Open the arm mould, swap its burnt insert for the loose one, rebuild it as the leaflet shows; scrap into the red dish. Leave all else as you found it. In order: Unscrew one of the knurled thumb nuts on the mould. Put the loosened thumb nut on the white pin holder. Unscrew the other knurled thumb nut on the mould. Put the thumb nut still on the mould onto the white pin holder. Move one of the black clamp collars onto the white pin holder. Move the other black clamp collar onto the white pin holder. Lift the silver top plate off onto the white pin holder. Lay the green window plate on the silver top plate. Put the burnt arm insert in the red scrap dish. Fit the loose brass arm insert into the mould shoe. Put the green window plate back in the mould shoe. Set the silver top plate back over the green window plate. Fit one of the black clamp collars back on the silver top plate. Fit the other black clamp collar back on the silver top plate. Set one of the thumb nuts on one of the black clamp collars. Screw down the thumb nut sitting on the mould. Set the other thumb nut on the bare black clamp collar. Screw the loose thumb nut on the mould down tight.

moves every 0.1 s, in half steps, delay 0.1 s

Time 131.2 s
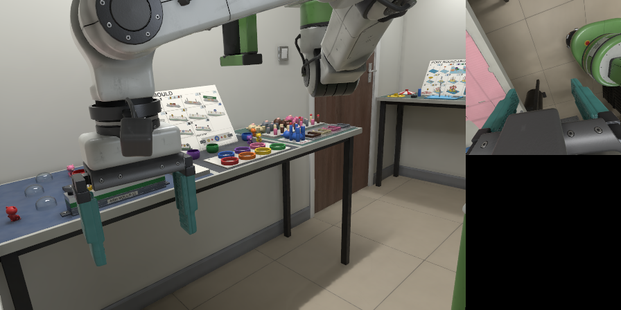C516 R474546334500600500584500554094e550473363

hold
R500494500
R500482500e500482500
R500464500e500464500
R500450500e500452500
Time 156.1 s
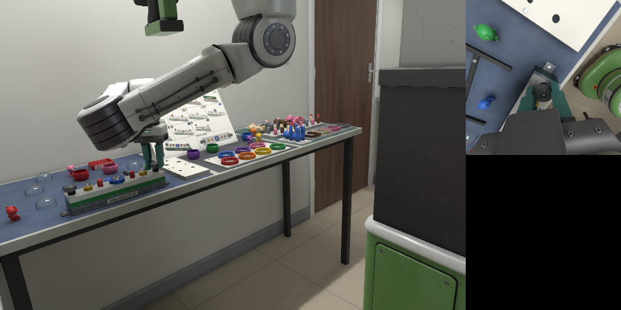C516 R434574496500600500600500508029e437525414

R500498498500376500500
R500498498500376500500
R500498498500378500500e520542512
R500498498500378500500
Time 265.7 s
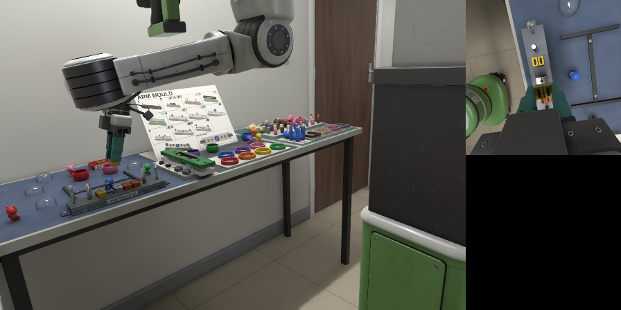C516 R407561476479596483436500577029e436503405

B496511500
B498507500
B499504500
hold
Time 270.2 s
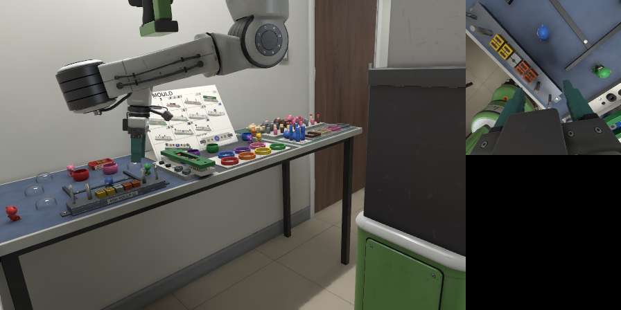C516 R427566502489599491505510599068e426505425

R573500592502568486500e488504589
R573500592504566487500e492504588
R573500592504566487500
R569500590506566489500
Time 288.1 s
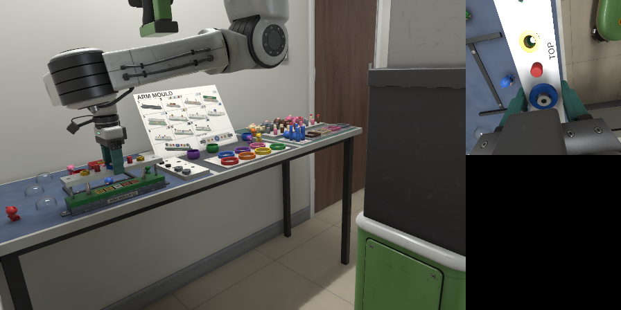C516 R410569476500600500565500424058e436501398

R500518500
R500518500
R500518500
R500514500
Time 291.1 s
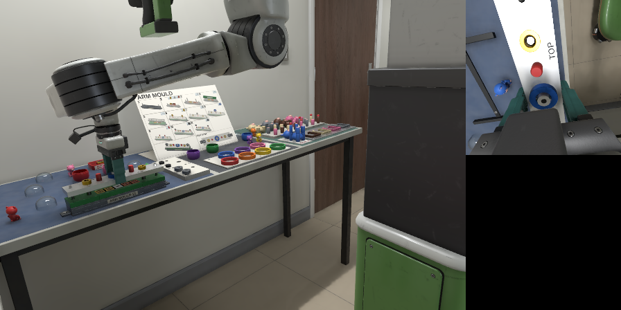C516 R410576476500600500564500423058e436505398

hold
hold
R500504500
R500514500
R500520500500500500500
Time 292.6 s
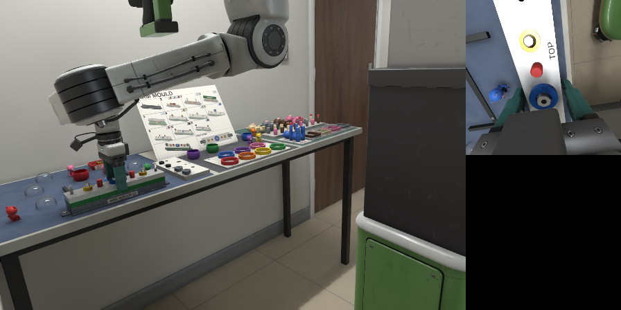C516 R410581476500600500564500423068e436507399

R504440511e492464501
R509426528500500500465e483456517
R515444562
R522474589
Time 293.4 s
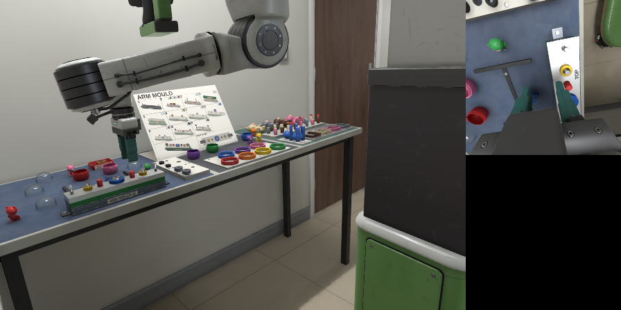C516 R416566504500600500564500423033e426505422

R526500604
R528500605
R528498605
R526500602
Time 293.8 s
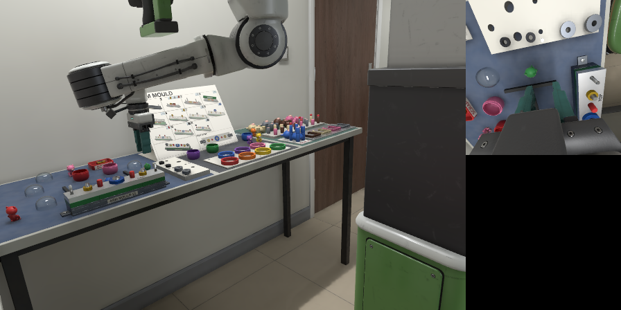C516 R421567524500600499564499423033e423506444

R524510594e506500591
R520522579
R513536553
R507546528
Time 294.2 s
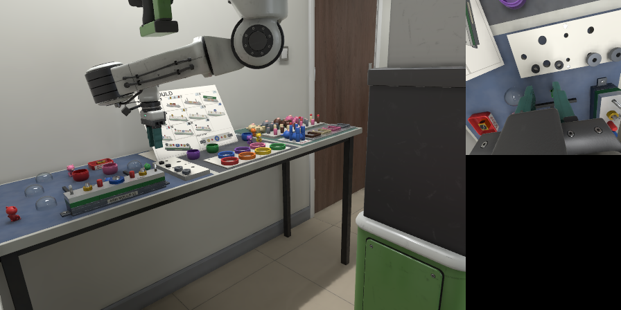C516 R426571543500600499564499423033e425508461

R502544511502498500500
R502536502
R500520498
hold
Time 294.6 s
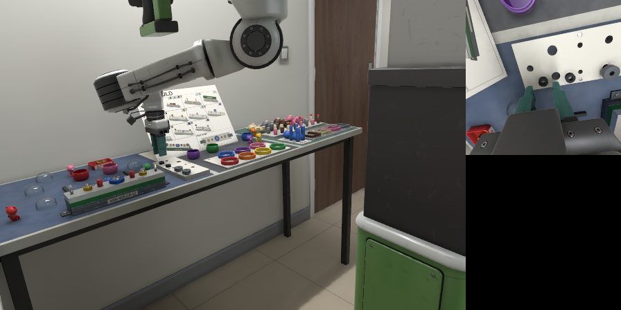C516 R426578545500600500565500424033e426512462

hold
R500498500
hold
R500506500
R502520502
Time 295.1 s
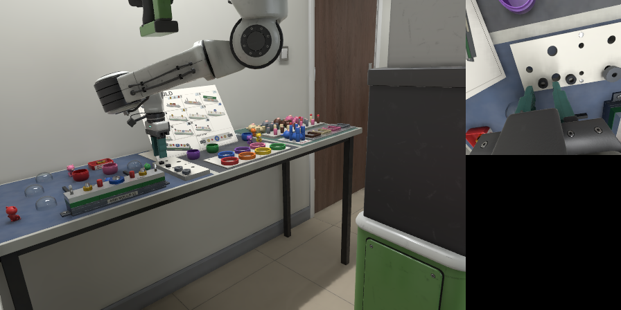C516 R426579544500600500565500424033e426512462

R502530502
R502532502
R502524500e503508507
R502512500e500498502
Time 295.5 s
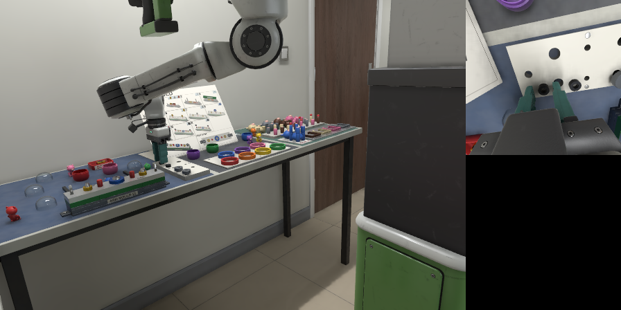C516 R426585545500600500565500424033e427515463

R500502500
hold
R502500500500500500467
hold
R500498500
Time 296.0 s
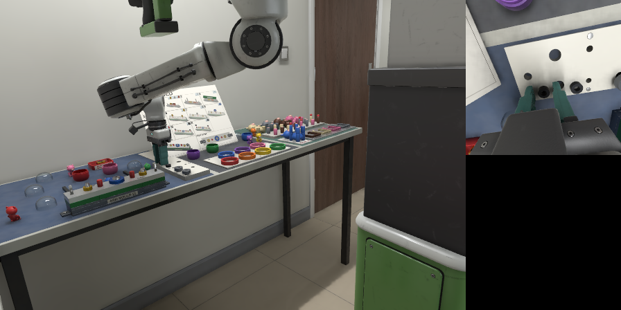C516 R426586545500600500565500424033e427515463

hold
hold
hold
hold
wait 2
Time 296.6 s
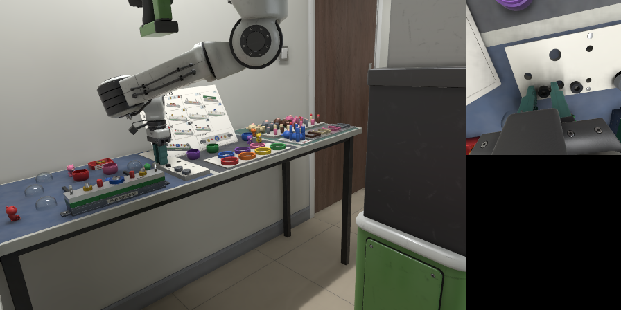C516 R426586545500600500565500424020e427515463

hold
hold
hold
R500486500
R500468500
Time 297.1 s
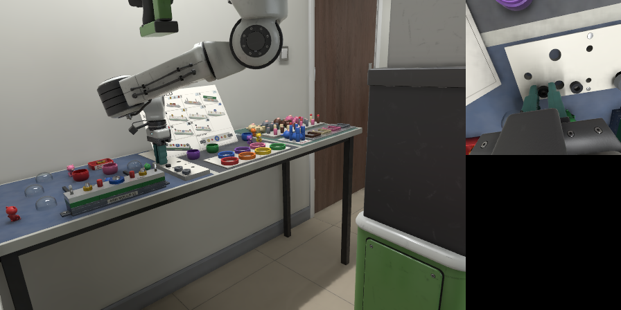C516 R426585545500600500565500424019e427514463

R500440500
R501422494
R503420472
R508434445e484466444
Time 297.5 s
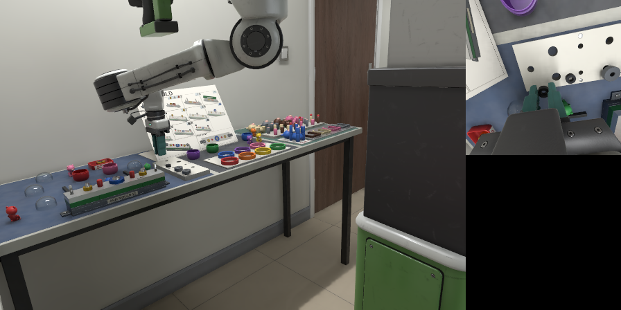C516 R427570543500600500565500424019e425508460

R510462421e486478420
R513486405
R514498399
R515500397
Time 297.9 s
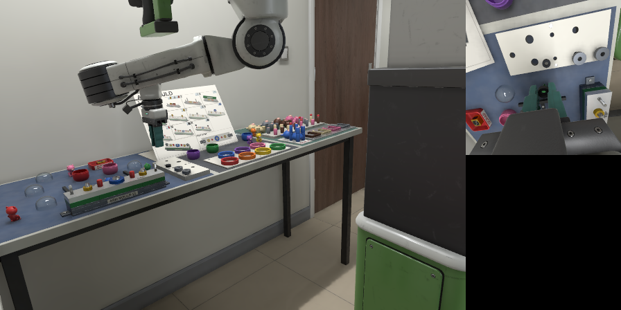C516 R429565527499600501565501424019e423506442

R515500397
R514500399e515498403
R513500407e519494408
R511502417
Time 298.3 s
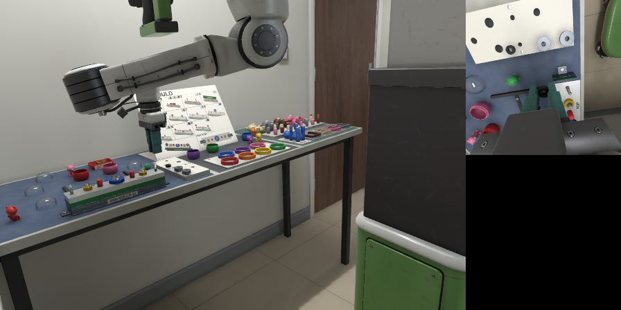C516 R432565506499600500565501424019e427506421

R508512447
R504520476
hold
R498504498
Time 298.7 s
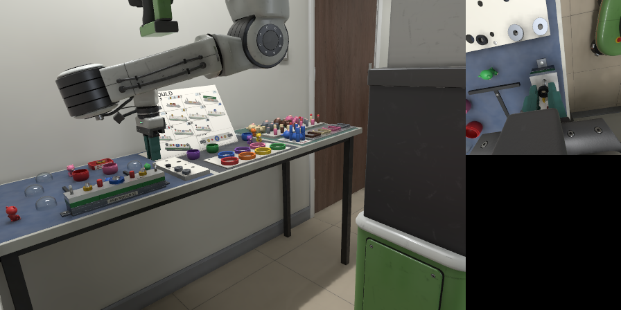C516 R434568496500600500565500424019e429508414

R498500500
hold
hold
R502502502
R502506502
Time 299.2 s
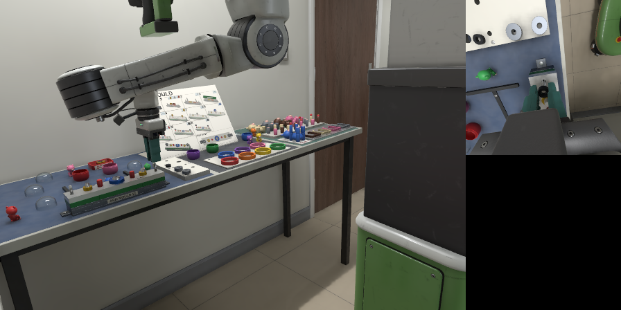C516 R433568496500600500565500424019e429508414

R500512500
R500518500
R500524500
R502526500
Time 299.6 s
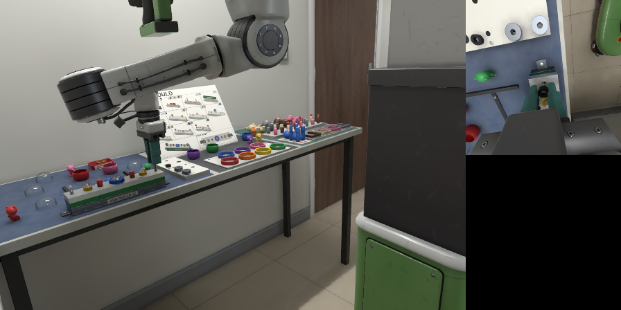C516 R434572496500600500565500424019e430510414

R500524500
R500520500
R500512500
R500504500
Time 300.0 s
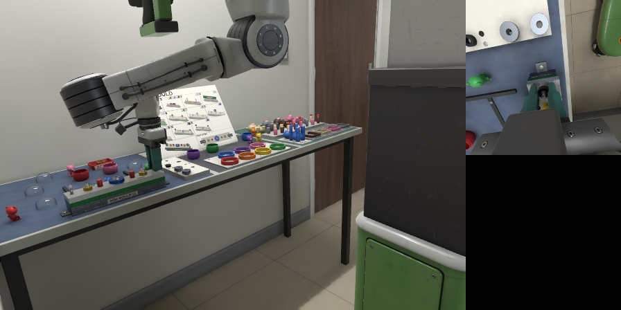C516 R434576496500600500565500424019e431512414

hold
hold
R500500500500502500511
hold
R500500500500500500500
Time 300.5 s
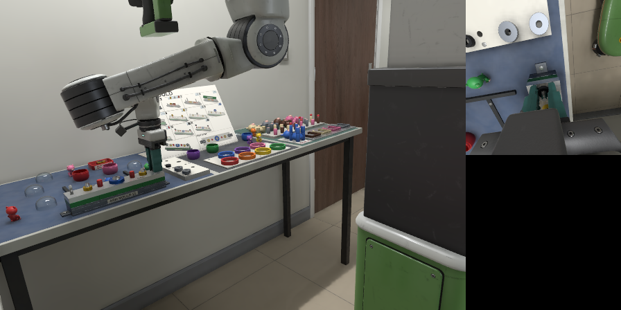C516 R434577496500600500564500423025e431512414

hold
hold
hold
R500492500
R500478500
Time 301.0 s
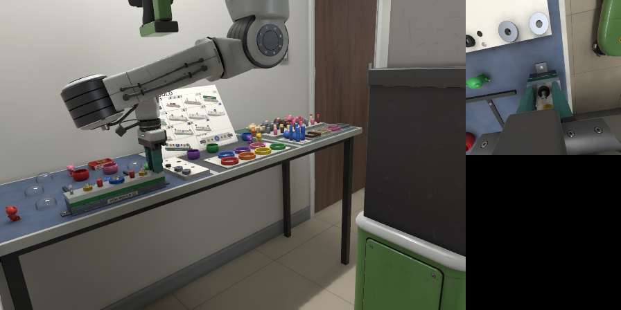C516 R434576496500600500564500423030e431512414

R502462513
R503448537
R502454565500500500503e473472568
R504476588
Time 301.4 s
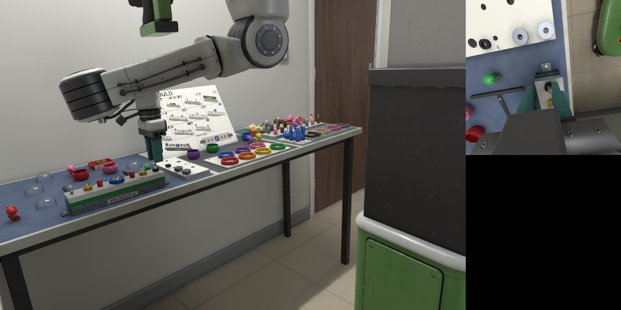C516 R434567504500600500564500423030e427508421

R506494601
R507500605
R505506598
R503516586
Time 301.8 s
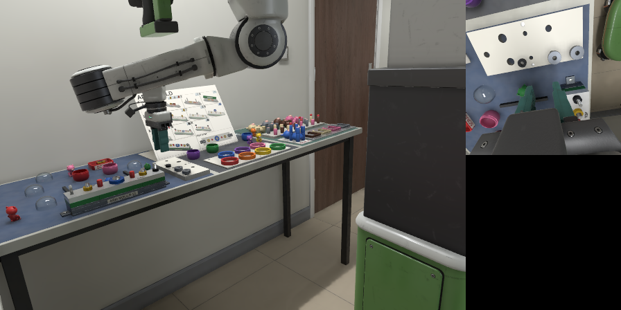C516 R435567527500600500564500423033e424508443

R503530562e503508560
R502542535
R501546516
R501542506
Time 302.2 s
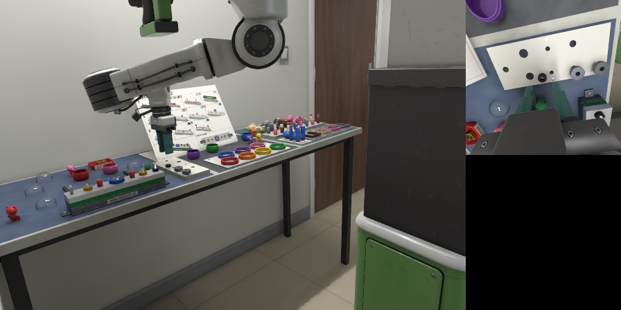C516 R435575534500600500564500423033e425511452

R500528500
hold
hold
hold
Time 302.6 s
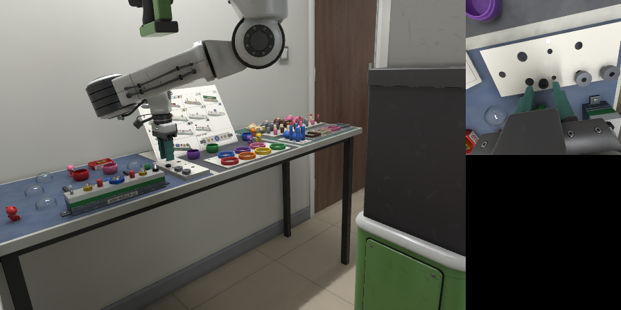C516 R435579534500600500564500423033e425513452

R502512500
R502526500
R502534500
R502532500
R502520500
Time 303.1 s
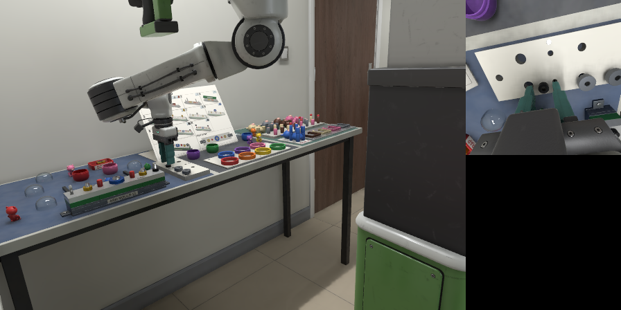C516 R435584534500600500564500423033e426517452

hold
hold
R500498500500500500467
hold
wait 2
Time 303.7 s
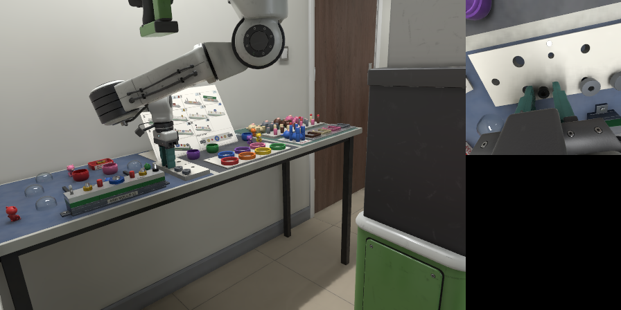C516 R435586534500600500564500423031e427517453

hold
hold
hold
hold
R500484500
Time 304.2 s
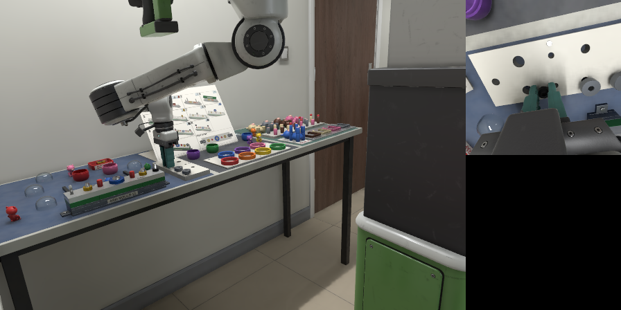C516 R435586534500600500564500423019e427517453

R500464500
R498432498e488460498
R496412491e485446493
R480420466
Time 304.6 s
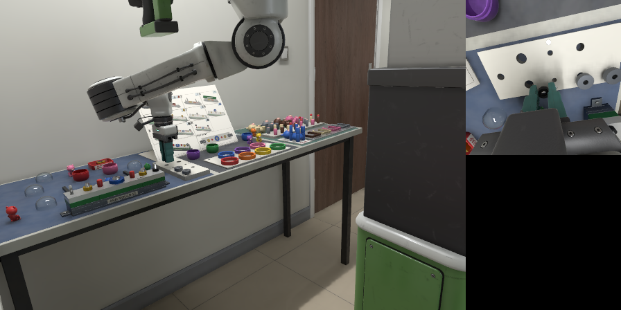C516 R435576534500600500564500423019e424510452

R460446438
R446472417
R441490410
R440498406
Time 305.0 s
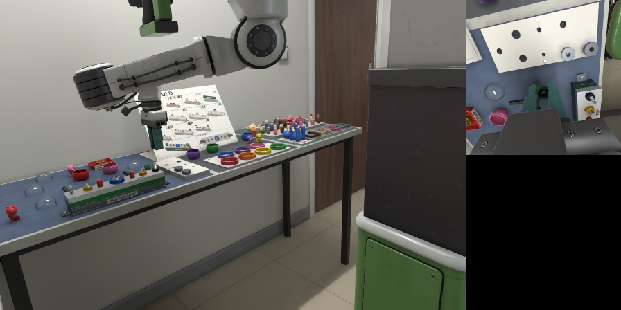C516 R426566520500600500564500423019e424506435

R440500406e512488409
R442500406
R440500406
R440498406
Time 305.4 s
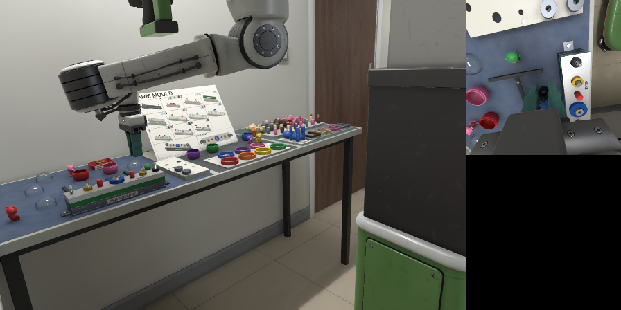C516 R412566498500600500564500423019e428505416

R439498408
R439498408e526490436
R440498406e524486443
R440498406e526488446
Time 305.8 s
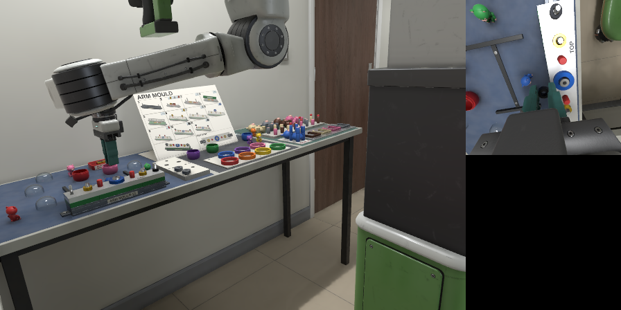C516 R401565480500600500564500423019e434503403

R441500408e525492454
R443500412
R449500420
R467510447
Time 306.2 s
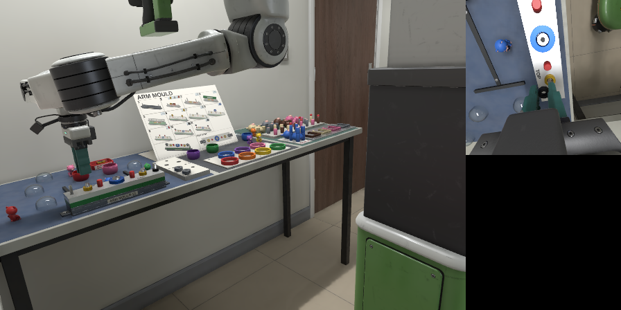C516 R389566461500600500564500423019e439502394

R484518475
R495516493
hold
hold
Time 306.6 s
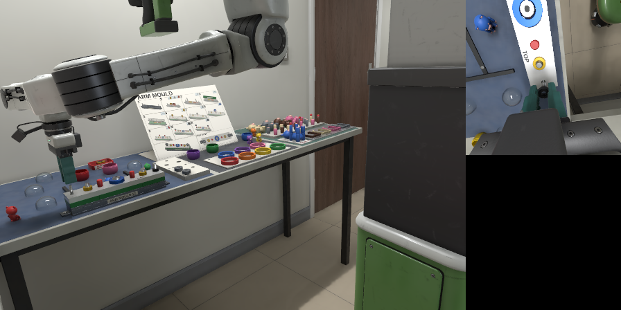C516 R386568456500600500564500423019e439504393

hold
R500502502
R500506502
R500514500
R502518500
